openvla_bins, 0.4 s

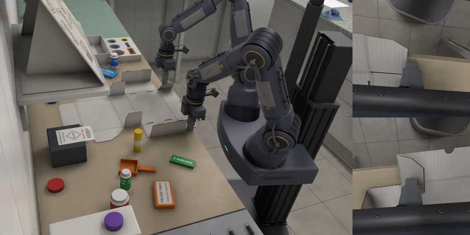R -51 -157 1518, -7 86 51, 40 49 -77, 0. L 54 40 1338, -11 80 58, 40 57 -72, 0. Base. Camera 826, 11 -80 -59

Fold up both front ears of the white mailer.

131 156 132 118 129 125 0 126 126 130 128 128 128 0 128 128 128
